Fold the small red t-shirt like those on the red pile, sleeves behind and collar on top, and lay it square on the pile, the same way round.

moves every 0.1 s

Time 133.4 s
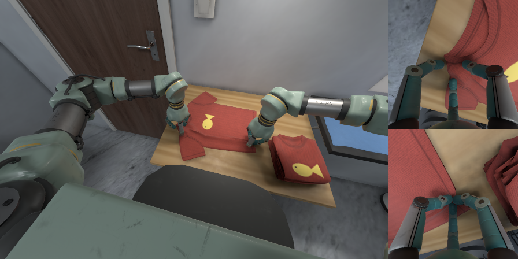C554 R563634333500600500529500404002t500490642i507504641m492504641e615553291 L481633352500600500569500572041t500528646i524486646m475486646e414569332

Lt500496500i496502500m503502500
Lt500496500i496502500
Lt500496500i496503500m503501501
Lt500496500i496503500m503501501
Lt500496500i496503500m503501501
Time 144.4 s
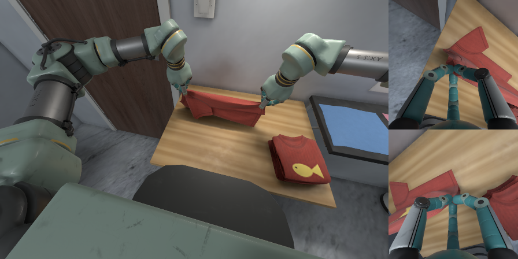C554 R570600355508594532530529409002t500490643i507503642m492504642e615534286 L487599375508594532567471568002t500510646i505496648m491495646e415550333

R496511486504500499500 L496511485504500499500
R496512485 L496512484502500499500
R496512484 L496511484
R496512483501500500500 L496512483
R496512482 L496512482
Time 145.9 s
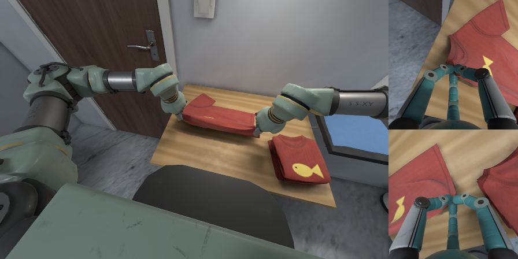C554 R565615335509593536530532410002t500490643i507503642m492504642e621542283 L482615355509593536567468567002t500510646i505496648m491495646e406561328

R498502494 L498502494
hold
hold
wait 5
R500499498 L500499498
R500500498 L500500497
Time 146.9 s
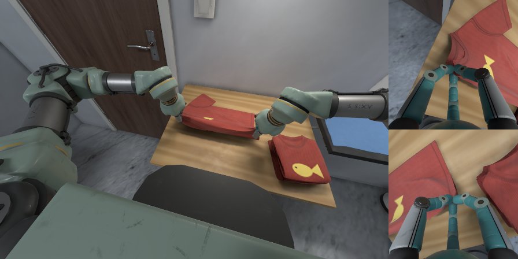C554 R565616334509593536530532410002t500490643i507503642m492504642e621542283 L481616354509593536567468567002t500510646i505496648m491495646e406561328

R500502496 L500502496
R499504495 L499504495
R499506494 L499506494
R499507493 L498507493
R498509491 L498508492
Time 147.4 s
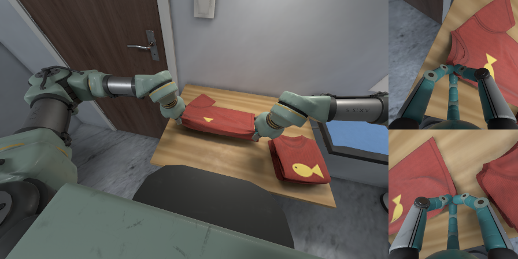C554 R565619332509593536530532410002t500490643i507503642m492504642e621544283 L481618352509593536567468567002t500510646i505496648m491495646e406563327

R498510490 L498509490
R497510489499500500500 L497510489
R497510488 L497511489
R497510488 L497511488
R497511487 L497511488
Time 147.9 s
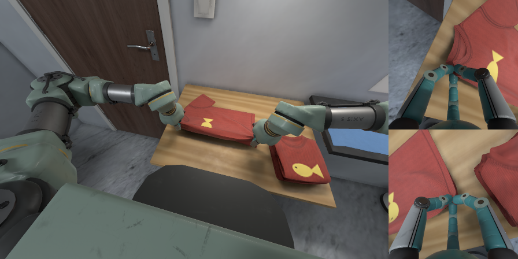C554 R564623328509593535530531410002t500490643i507503642m492504642e621547283 L480623348509593536567468567002t500510646i505496648m491495646e404566326

R497511487 L497511487
R497511486 L497510486
R497510486 L497510486
R497509485 L497509486
R497508486 L497509487
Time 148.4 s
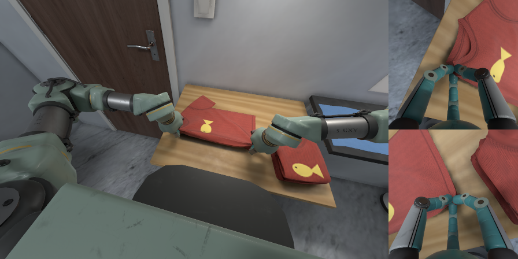C554 R562629322509593535530531410002t500490643i507503642m492504642e621551283 L479628342509593536567468567002t500510646i505496648m491495646e403569325

R496508487 L497508487
R497507487499500500500e499503502 L497507487499500501500
R497507487 L497506488
R497505488 L497505489
R497504489 L497505489e500498500
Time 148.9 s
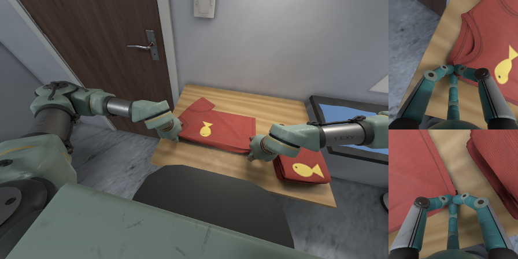C554 R561630319509593535531531410002t500490643i507503642m492504642e620551286 L477630339508593535567469567002t500510646i505496648m491495646e403570326

R498503491 L497504491e500494501
R498503492 L498502493e501492502
R499502494 L499501494e501495502
R499501496 L500501496e501496502
hold
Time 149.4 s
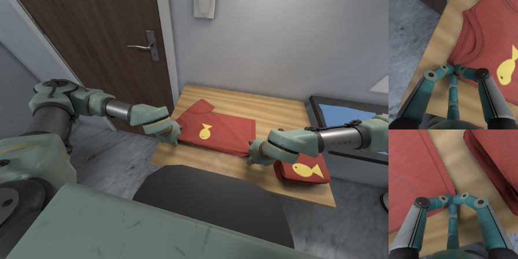C554 R560632316509593535531531410002t500490643i507503642m492504642e620553286 L476632336508593535567469567002t500510646i505496648m491495646e403568327

hold
hold
R500498498499500500500i475486479 L500498498499500500500i466521465m533519470
R500497497498500501500t500511493i485492489m516492489 L499497497t500484488i477514478m523513481
R500496497498500501500t500491500i506504500m495504500 L499496496498500500500t500507498i504499495m499499496
R499496497498500501500t500476503i522513504m479513504 L499496496497500501500t500523501i523487499m481489500
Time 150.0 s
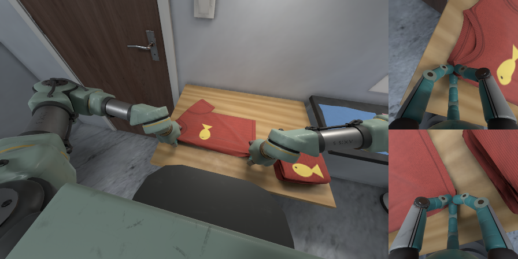C554 R560633314508594533530529409003t500489643i507503642m491504642e620554284 L477633334508594534567470568003t500511645i506497646m491495645e403568325

R499496496497500501500t500474504i525516505m476515505 L499496496497500501500t500526502i527485500m477486501
Rt500480503i522513504m479513504 L500496497497500501500t500522502i526485502m477486503
R500497496497500501500t500493501i510506502m491506502 L500497497497500501500t500508500i512493501m489493501
R499497497m498501500 L500497497t500501500i503498500m497498500
R499496496497500500500 L499496496497500501500
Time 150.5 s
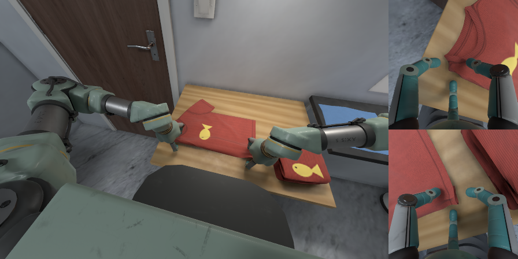C554 R560631314507595529530526408057t500464647i532518647m469518647e621551285 L476631335507595529568474569057t500536646i532482646m468482646e403566327

R499496497497500500500i499499500 L499496496
R499496497497500501500 L499496496497500500500
R499497497497500501500 L499497497497500500500
R499497496 L499496497497500501500
R499497496498500501500 L499496497497500501500
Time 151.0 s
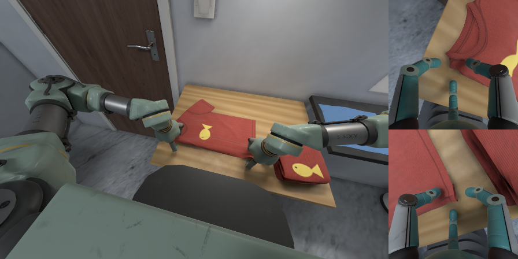C554 R559630313506597525530522407055t500464647i531518647m469518647e621550285 L476629333506597525568477570056t500536647i531482646m468482646e403565327

R500496497498500501500
R500496498 L500497498
R500494499499500500500 L500495498499500500500
R500493498498500500500 L500493498
R500491499 L500490499498500501500
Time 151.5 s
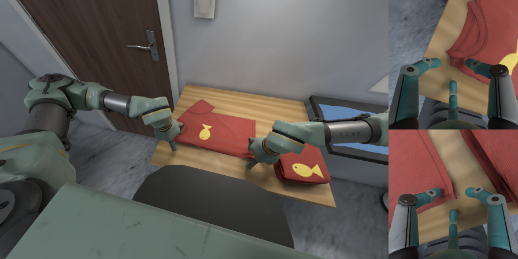C554 R559628312505597522530520407055t500464647i531518647m469518647e621549285 L475628333506597523568479570056t500536647i531482646m468482646e403564327

R500489500498500501500 L500489500498500501500
R500488501497500501500 L500488501497500501500
R501487503496500501500 L501488503497500501500
R502487505496500501500 L501487505496500501500
R502487508496500501500 L501487508496500501500
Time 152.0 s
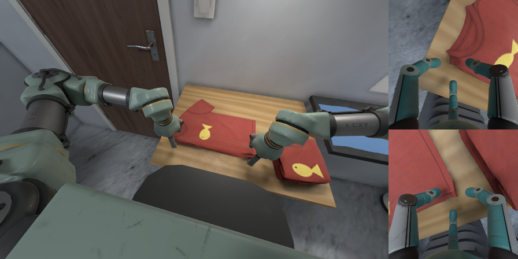C554 R559624313504598518529516406055t500464647i531518647m469518647e621546284 L475624334504598518568483571056t500536647i531482646m468482646e403561328

R503487510496500501500 L502487510496500501500
R503488513496500501500 L502488513496500501500
R504489516496500501500 L503489516496500501500
R505490518496500501500 L504490519496500501500
R506491521496500501500 L504492522495500501500
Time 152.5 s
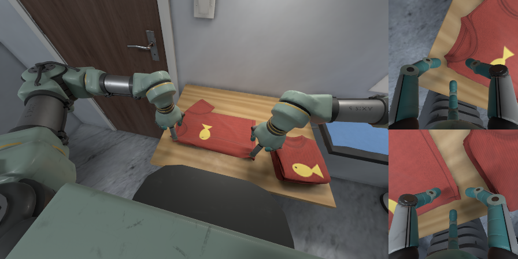C554 R561619319503599512529510405055t500464647i531518647m469518647e621543284 L476619340503599512568489572056t500536647i531482646m468482646e404557329

R506492524496500501500 L505493525496500501500
R506494526496500501500 L505494527496500501500
R507495527496500501500 L505495528496500501500
R507497528496500501500 L505497529496500501500
R508497528497500501500 L505498529497500501500
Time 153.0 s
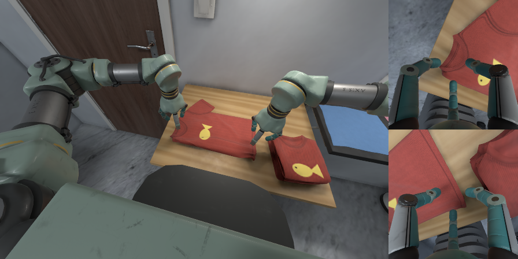C554 R564619329501600505529504404055t500464647i531518647m469518647e618543285 L479619350502600505568495573056t500536647i531482646m469482646e410556330

R507498527497500501500 L505498528497500501500
R507499525498500501500 L505498526
R506500522498500501500 L504499523498500501500
R505500518 L504500519
R504500513499500500500 L503499514499500500500
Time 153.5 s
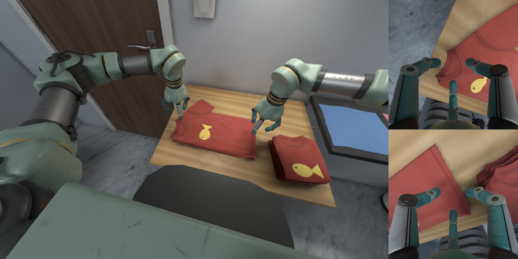C554 R567619340500600501529501404055t500464647i531518647m469518647e614543289 L481619361500600501568499573056t500536647i531482646m469482646e416555333

R502499509 L502499509
R501499504
R500499501500500500500 L500499501
hold
hold
R501499500 L500499500
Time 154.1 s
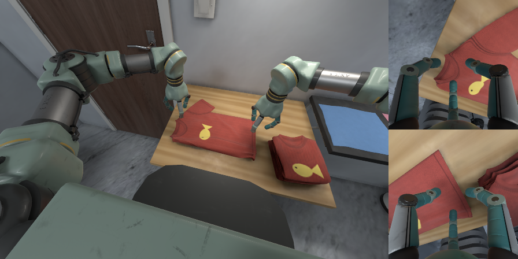C554 R567619342500600500529500404055t500464647i531518647m469518647e613543291 L481619364501600500568499573056t500536647i531482646m469482646e417555333

R501500501 L501500501
R502502503 L501502503
R503504505 L502504504
R504505507 L502506506
R504507507 L502507507
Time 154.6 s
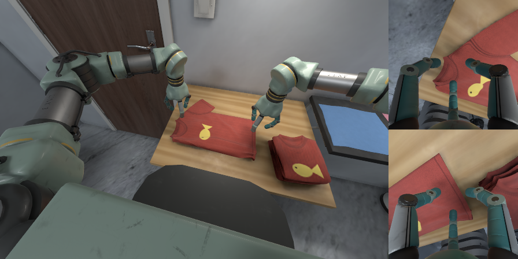C554 R568620345500600500529500404055t500464647i531518647m469518647e612544291 L482620366501600500569499573056t500536647i531482646m469482646e418556334

R504509507 L502509507500500501500
R504511507 L502511506
R504513506 L502513505
R503514505 L502514505500500500500
R502515504 L501515503
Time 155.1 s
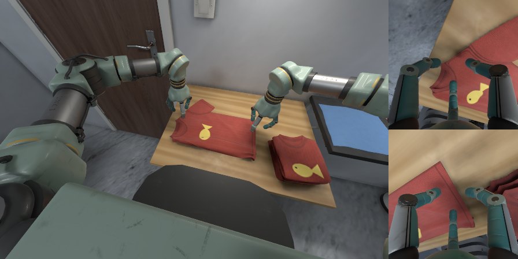C554 R570626348500600500529500404055t500464647i531518647m469518647e610548293 L483626369500600500569500573056t500536647i531482646m469482646e421559334

R502515503 L501515502
R501514501 L501513501
R501512500 L500511501
R500509499 L500509500
R500506499 L500506499
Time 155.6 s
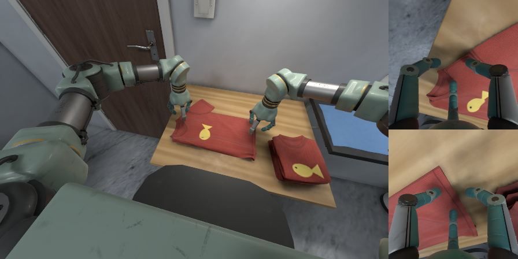C554 R570632349500600500529500404055t500464647i531518647m469518647e610552293 L483632370500600500568500573056t500536647i531482646m469482646e423563334

R500502499
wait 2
L500499499
R500500499 L500500499
R500501499 L500502499
R500502499 L500502499
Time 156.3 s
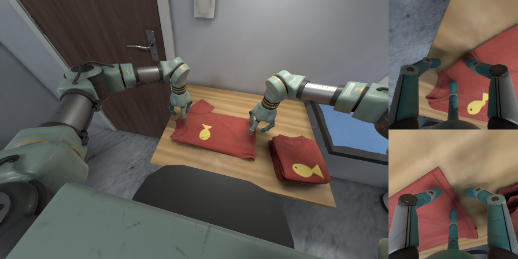C554 R571633349500600500529500404055t500464647i531518647m469518647e609553294 L483633370500600500568500573056t500536647i531482646m469482646e423563334

R500502499 L500503499
R500502498 L500503498
R500502498 L500503498
R500502498 L500502499
R500502499 L499503499
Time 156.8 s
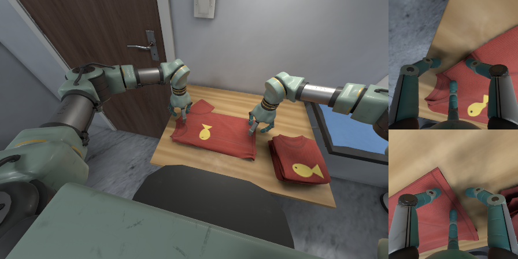C554 R571635349500600500529500404055t500464647i531518647m469517647e609554294 L483635370500600500568500573055t500536647i531482646m469482646e423564334

R500503499 Lm500500501
Rm500501500 L499502499
R500502499t500501500
R500501499
Lm501500501
Rt500505500i496498500m503498501 L500502499t500496500i497502500m503502501
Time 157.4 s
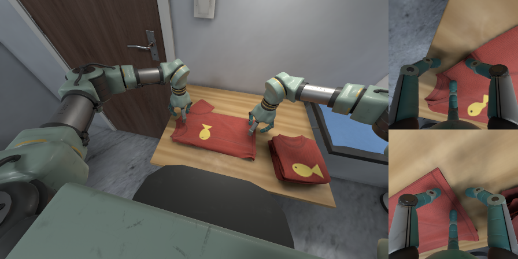C554 R570633351499600500529501404055t500465647i531518647m469518646e609552296 L483633372500600500568500573055t500536647i531482646m469482646e423563336

R499502499i495497500 Lt500495500i496502500m504502500
Rt500505500m504498500 L500501499
R500501499t500505500i495497500m504497500 Lt500495500i496502500m504503500
Rt500505500i495497500m504497500 Lt500495500i496502500
Rt500505500i495497500m504497500 L500502499t500495500m503502500
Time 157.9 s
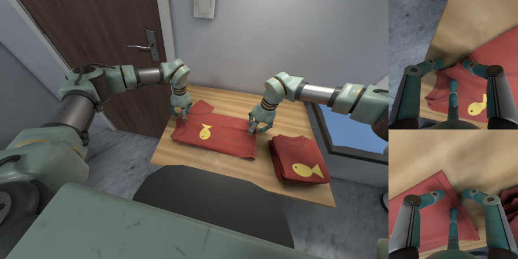C554 R570633351499600500529500404041t500472647i524513647m474515646e609552296 L483633372500600500568500573043t500529647i525485646m473484646e423563336

Rt500505500i495497500m504498500 L499502499t500495500i496502500m504502500
Rt500505500i495497500m504498500 Lt500495500i496502500
Rt500505500i495497500m504498500 Lt500495500m503502500
Rt500505500i495497500m504498500 Lt500495500i496502500m503502500
Rt500505500i495497500m504498500 Lt500495500i497502500m503502500
